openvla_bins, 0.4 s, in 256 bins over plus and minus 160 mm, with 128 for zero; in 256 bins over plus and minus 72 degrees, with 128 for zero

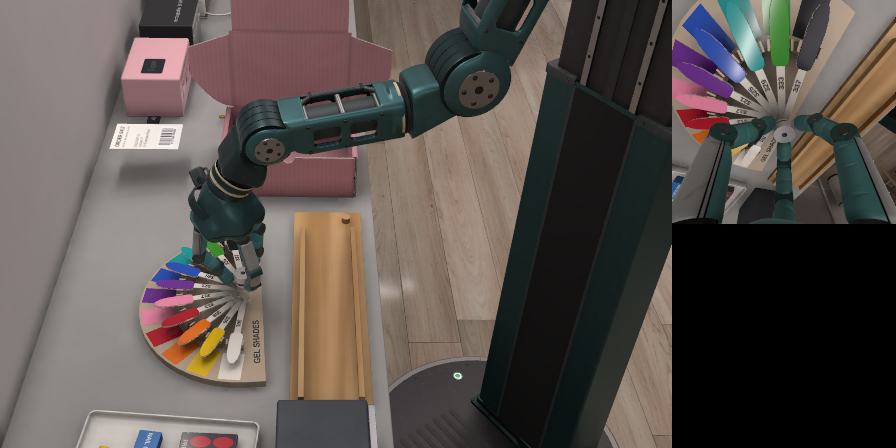R -133 70 1210, 11 76 64, 99 -10 -5, 27, tips 0 -21 153, 20 11 153, -19 11 153. Base. Camera 897, 3 -77 -64

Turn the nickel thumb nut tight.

128 128 128 128 131 131 11 128 135 124 119 123 123 136 124 124 128 128 128
